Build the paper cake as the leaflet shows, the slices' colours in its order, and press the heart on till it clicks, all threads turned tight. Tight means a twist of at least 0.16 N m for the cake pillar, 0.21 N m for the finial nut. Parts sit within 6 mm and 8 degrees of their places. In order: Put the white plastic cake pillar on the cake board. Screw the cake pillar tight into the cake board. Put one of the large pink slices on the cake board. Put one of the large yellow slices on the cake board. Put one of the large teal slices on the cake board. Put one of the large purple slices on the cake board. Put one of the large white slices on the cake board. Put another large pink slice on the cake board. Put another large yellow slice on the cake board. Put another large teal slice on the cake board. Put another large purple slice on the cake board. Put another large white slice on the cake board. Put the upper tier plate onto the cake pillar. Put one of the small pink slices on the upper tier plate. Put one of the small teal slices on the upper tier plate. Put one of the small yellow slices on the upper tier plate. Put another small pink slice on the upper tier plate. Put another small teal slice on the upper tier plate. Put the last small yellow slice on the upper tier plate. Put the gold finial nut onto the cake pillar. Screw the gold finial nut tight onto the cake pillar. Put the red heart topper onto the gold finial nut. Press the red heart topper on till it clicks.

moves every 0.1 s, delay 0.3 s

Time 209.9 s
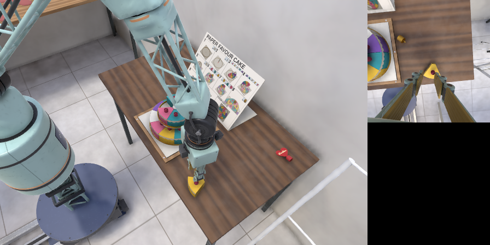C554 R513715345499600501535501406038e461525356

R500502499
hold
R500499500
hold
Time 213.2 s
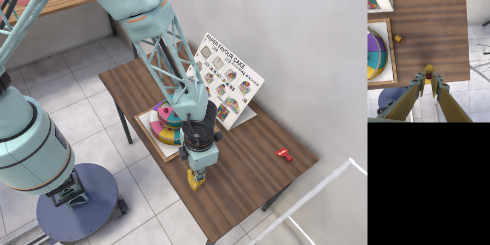C554 R512707347502600500533499406018e455518358

R476477557501515501500
R476478559501515501500
R475480560502515502500
R475484560502516502500
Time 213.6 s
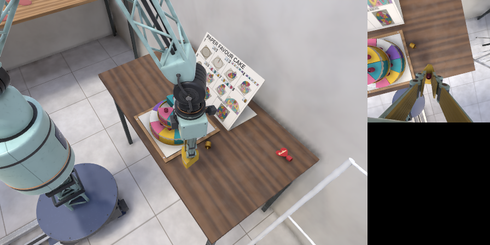C554 R504694367502600498515498401018e445507373

R475487560503516502500
R475488561503516502500
R474491561502516502500
R475495561502516502500
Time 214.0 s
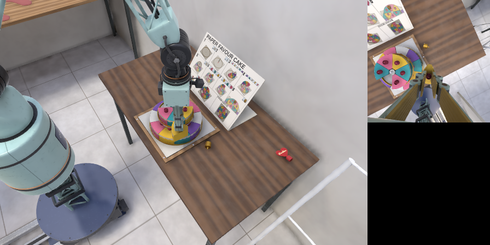C554 R494686392502600498491498400018e435499389

R476499559502515501500
R478502554503514501500
R481505544503511501500
R486507533503508502500
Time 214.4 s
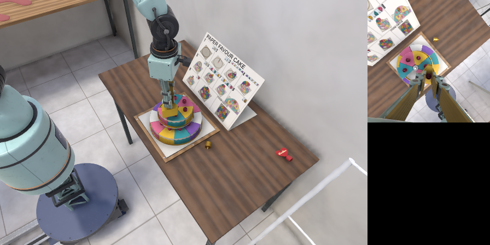C554 R484684417501600497469498405018e427496404

R492509520503505502500
R496508510502503501500
hold
R499502501
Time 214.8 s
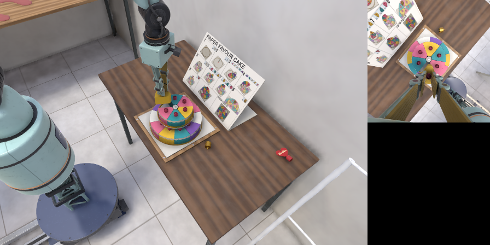C554 R478686432500600499457499410018e426497413

hold
hold
R501503500
R502507500
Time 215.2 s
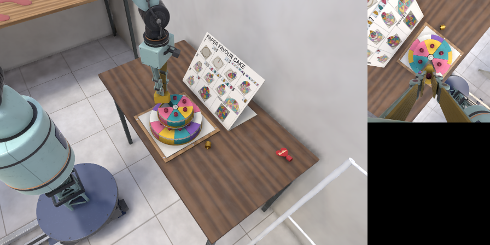C554 R477687432500600500456500410018e427497414

R503515499500501500500
R504520497
R506522497
R506520497
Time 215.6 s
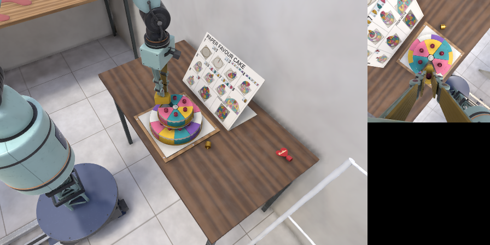C554 R478690432500600500455500411018e430500414

R505517498
R503514498
R501511499
R500509500
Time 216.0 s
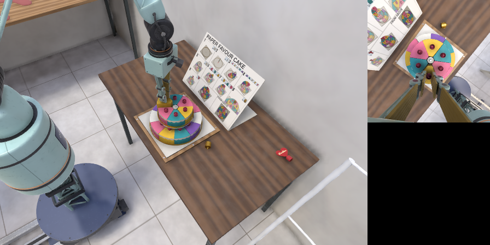C554 R480699431500600500455500411018e438506416

R499506500
R499504500500500500511
R500502500
hold
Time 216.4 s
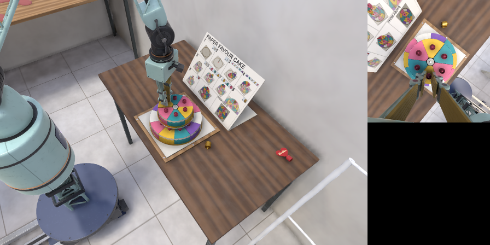C554 R480703431500600500455500411018e441508417

hold
hold
hold
R500492500500501499500
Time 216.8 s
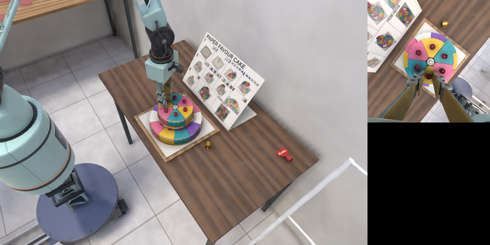C554 R480704431500600500455500411029e441509417

R502483498501502498500
R508475491503507498500
R517475482504513499510
R528485472507521502500
R535496465509528505500
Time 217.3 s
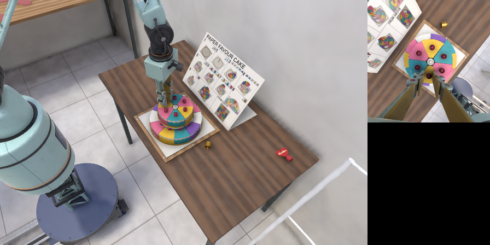C554 R481699430502600501453502412029e437504413

R540507460511530507500
R539512461512530506500
R539516461512530505500
R539519461513529505500
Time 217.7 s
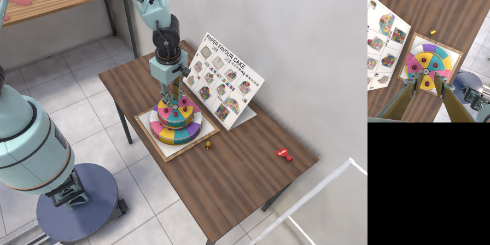C554 R493694418500599511426507433039e443506397

R539522461515529504500
R540527460516529503500
R538532462516527502500
R533537467514523502500
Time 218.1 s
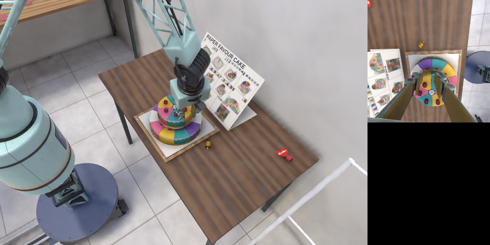C554 R509701402498596529404507472039e457518375

R525538475511518501500
R517536484508513500500
R509530491504508500500
R504522496501504500500
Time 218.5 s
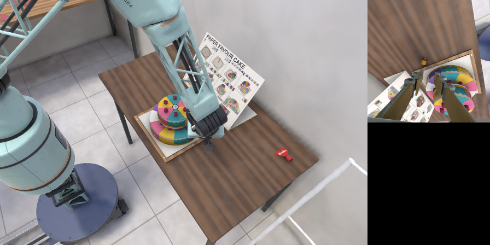C554 R524715387506588548400502508039e470536354

R500513500
hold
hold
hold
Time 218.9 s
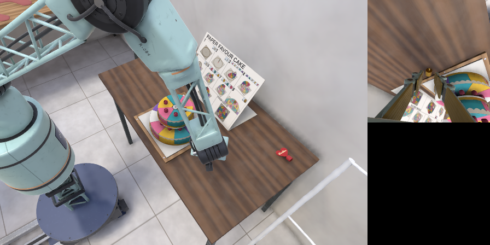C554 R528726383509585552402499518039e475546349

hold
R501504503
R502508505500499500500
R502515509
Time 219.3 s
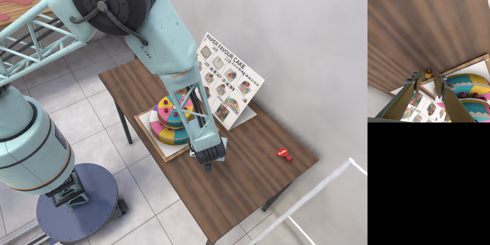C554 R528727383510585552402500519039e475545350

R501518511500499500500
R501518510
R501513507
R501508505
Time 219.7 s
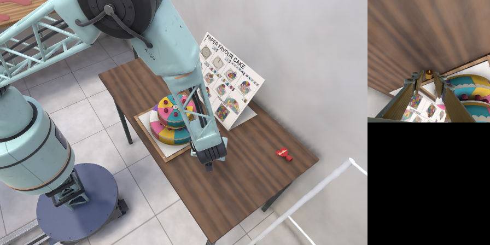C554 R528731386509585552402500517039e479550352

R501504503
hold
R500500500
R500500500500500500461
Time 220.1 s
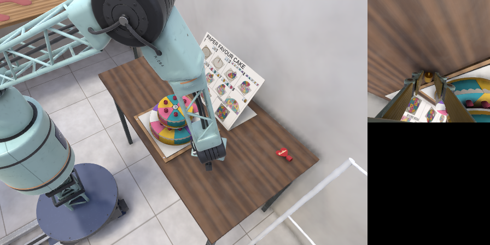C554 R529736389509585552401500517039e481554353

hold
hold
hold
hold
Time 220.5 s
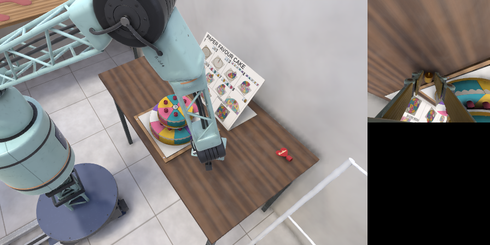C554 R529736389509585552401500517035e481554353

hold
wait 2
R500492500500500499500
R500481501500499498500
R498467502500497496500
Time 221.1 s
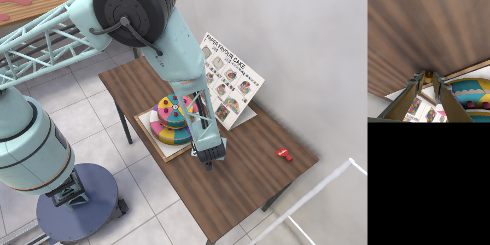C554 R529736389509585552401500517027e481554353

R497460503500492494500
R494460505500484490500
R491466508501476487500
R489475511502469484500
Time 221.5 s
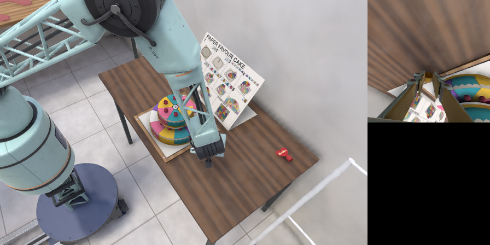C554 R529726389512585552401505514027e475543354

R487481512503465483500
R487483513504464481500
R486484514504463481500
R486483514505463480500
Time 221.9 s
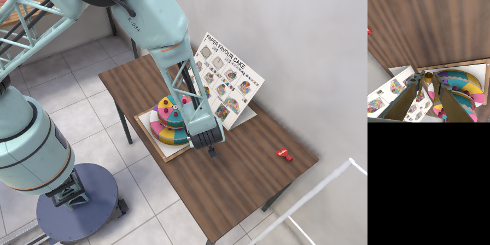C554 R524713393510583556406526478027e469535355

R486484513505464479500
R486483512506465479500
R486484513506465478500
R487485513507465478500
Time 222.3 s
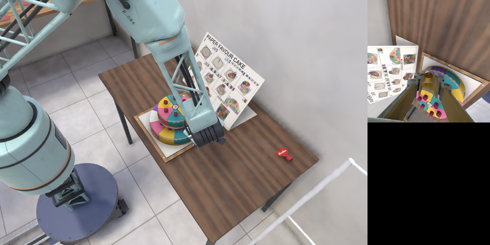C554 R519706399502578562441552438027e467532356

R487487513508465478500
R487489513509466479500
R486490513510466478500
R486491513510467478500
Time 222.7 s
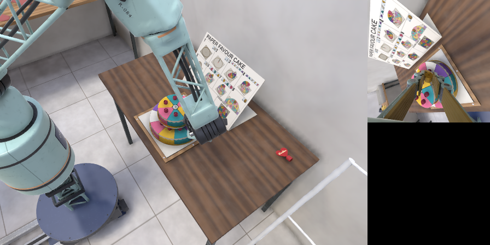C554 R513699404495574567498568426027e466531357

R486492512511467478500
R486494513512467478500
R487495513513468478500
R487495513514468477500
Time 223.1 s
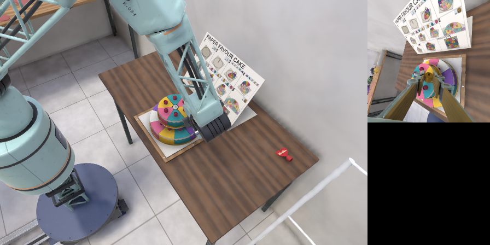C554 R507695409484568571554566448027e468532359

R487494512515469477500
R486494512516469478500
R486496513517470479500
R488500512516473481500
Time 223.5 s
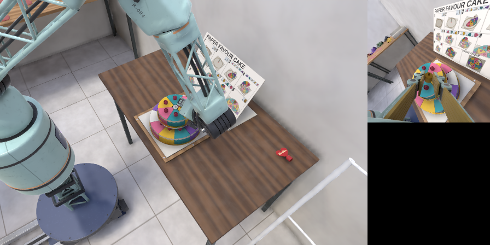C554 R502692415472563572589546495027e471535362

R490505510515477485500
R492509507512482489500
R494512506509487493500
R496511503506493496500
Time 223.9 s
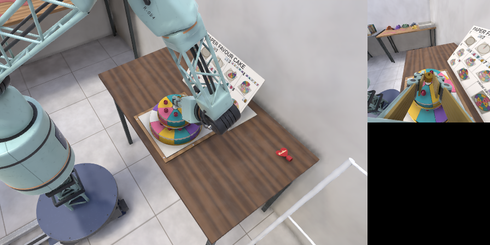C554 R496691420460557571591514540027e475540366

R499509501
R500505500
hold
hold
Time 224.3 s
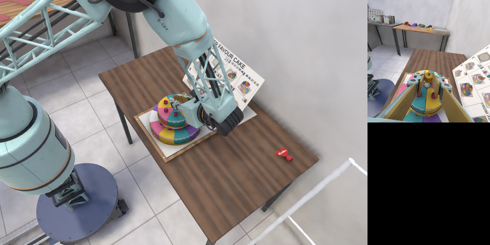C554 R494696422453553571583500556027e479547367

hold
R500502500
R500505500
R501508500
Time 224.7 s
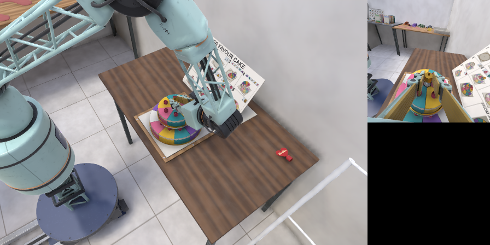C554 R494697422453553571583500555027e479547367

R501510500
R500509500
R500507500
R500505500
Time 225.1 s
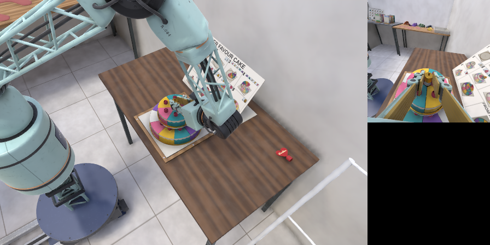C554 R494699422453553571583500555027e481550367

R500503500
hold
hold
R501501500500500500511
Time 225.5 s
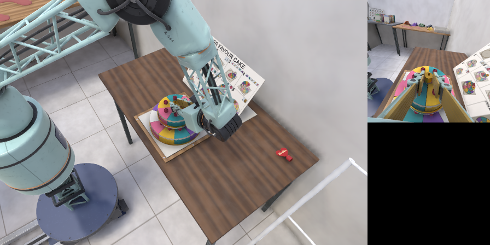C554 R494702422453552571583500555027e482551367

hold
hold
hold
R499499501498498498500
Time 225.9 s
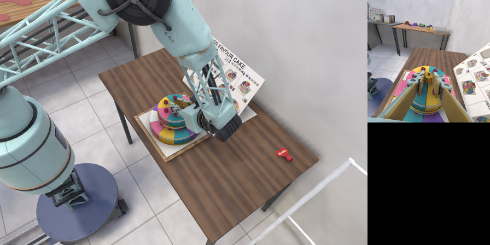C554 R494702422453552571583500555036e482552367

R499496501495494494500
R498493503490489487500
R497490503485483481500
R496489505481478476500
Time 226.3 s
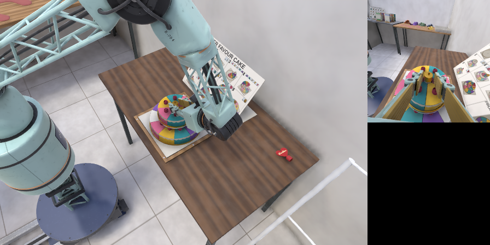C554 R494701422452556568581499558038e480549369

R497492504480475474500
R498495504480473473500
R499500503482472474500
R499503504485472475500
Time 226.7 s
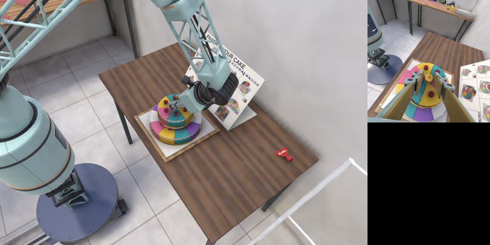C554 R492698423459582540560491579038e466528387

R499507502487472477500
R499507502490475480500
R499506503493479484500
R500504502495484488500
